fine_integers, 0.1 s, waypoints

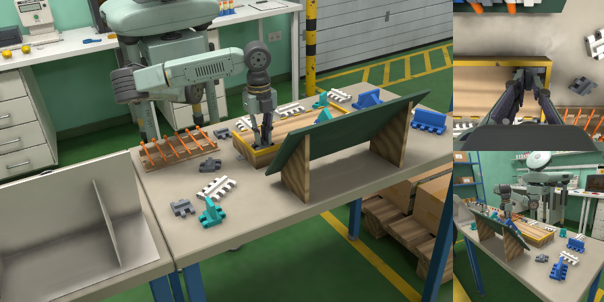R 635 103 920, 0 0 -100, 1 -100 0, 15. Base. Camera 1515 -328 1462, -81 29 -51, 39 91 -10
63485,10318,92001,31404,88,16,1519,0,0,0

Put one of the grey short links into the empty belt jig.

63508,10326,92092,31424,-50,16,3229,1,-17,8
